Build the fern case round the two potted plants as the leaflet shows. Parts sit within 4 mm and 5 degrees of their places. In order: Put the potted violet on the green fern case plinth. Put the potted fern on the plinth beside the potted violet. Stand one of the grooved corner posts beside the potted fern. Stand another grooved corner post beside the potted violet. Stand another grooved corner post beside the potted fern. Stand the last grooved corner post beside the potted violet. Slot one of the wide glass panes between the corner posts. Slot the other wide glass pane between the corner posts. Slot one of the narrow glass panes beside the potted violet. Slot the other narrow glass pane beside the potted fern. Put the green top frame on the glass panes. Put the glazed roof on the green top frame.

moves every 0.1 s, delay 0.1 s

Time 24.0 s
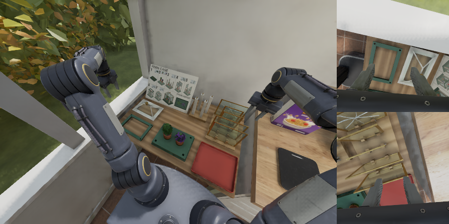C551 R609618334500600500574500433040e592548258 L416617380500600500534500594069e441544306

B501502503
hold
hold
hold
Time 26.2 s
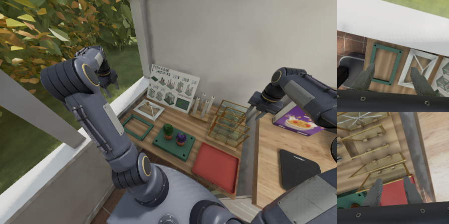C551 R609618334500600500574500433040e591548259 L417617380499600501535500594069e441543305

L526499490500503500500
L538499487500504499500
L547498484500505499500
L551498483500506500500
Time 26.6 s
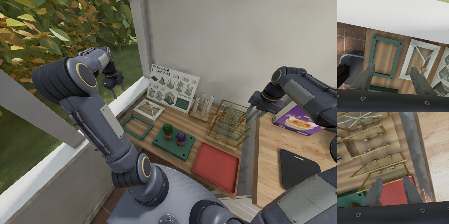C551 R609618335500600500574500433040e591548259 L431617375499600501540500592069e442540299

L554499482500506500500
L554499481499506500500
L552499482499506499500
L552499482500506499500
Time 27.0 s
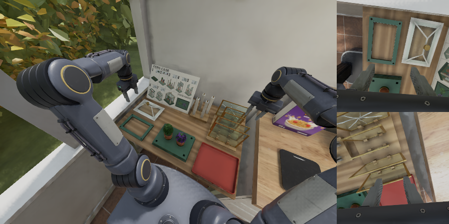C551 R609618335500600500574500433040e591548259 L452617369499600500548500588069e444537293

L553499482500506499500
L552499482500506499500
L548499483499506500500
L542499485499505500500
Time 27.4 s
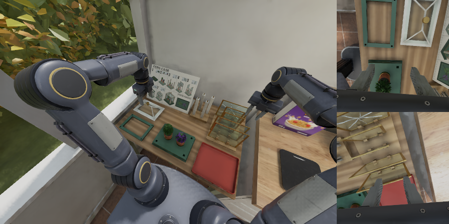C551 R609618335500600500574500433040e591548259 L474617362499600500555500584069e445537292

L531499489500504499500
L519500493
L509500496
hold
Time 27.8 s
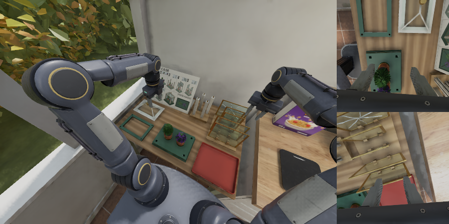C551 R609618335500600500574500433040e591548259 L483617359500600500558500582069e445537293

hold
L499499499
hold
hold
hold
L499499499
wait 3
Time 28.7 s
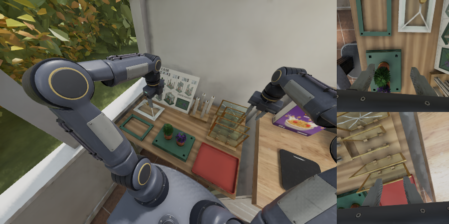C551 R609618335500600500574500433040e591548259 L483617359500600500558500582069e445537293

B502503505
B507510518
B514520536
B520528552
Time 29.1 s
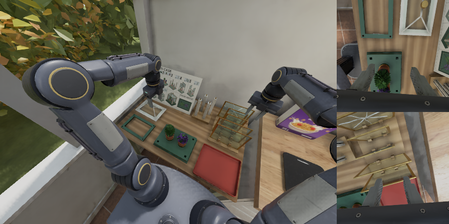C551 R609618335500600500574500433040e590548260 L483617359500600500558500582069e445537294

L497501502 B524534561
R498499500 B523534561
B520529553
B515522541
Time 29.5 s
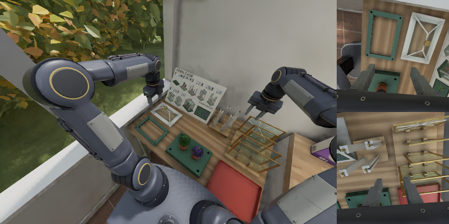C551 R609618334500600499574500433040e591548258 L483617359500600500558500582069e446537292

B508511520
hold
hold
hold
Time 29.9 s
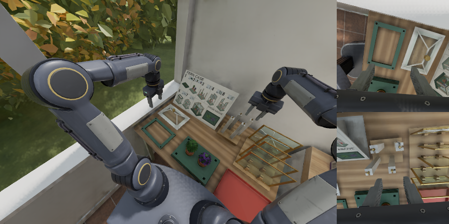C551 R609618334500600500574500433040e591548259 L483617359500600500558500582069e445537293

hold
hold
hold
hold
